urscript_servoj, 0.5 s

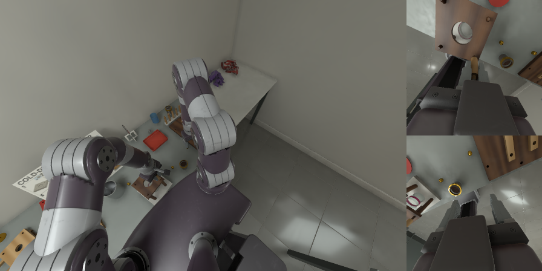R joints 26 14 46 109 3 10 -15, 310 -307 240, 0 1 -100, -24 -97 -1, 70. L joints -43 28 35 102 -1 15 61, 307 -40 227, 0 1 -100, 29 -96 -1, 17. Torso joints 881. Base. Head -48 58. Camera -11 -53 962, 36 -39 -85, -74 -67 0
servoj([0.4490, 0.2513, 0.8087, 1.9110, 0.0580, 0.1710, -0.2629]) # right
rq_move(64) # right
servoj([-0.7501, 0.4933, 0.6147, 1.7718, -0.0181, 0.2654, 1.0666]) # left
rq_move(210) # left
set_torso([0.881])
set_base([0.000, 0.000, 0.0000])
set_head([-0.8318, 1.0121])

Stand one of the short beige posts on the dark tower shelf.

servoj([-0.7497, 0.5511, 0.6352, 1.7359, -0.0223, 0.2218, 1.0707]) # left
rq_move(255) # left
set_base([0.000, 0.000, 0.0001])
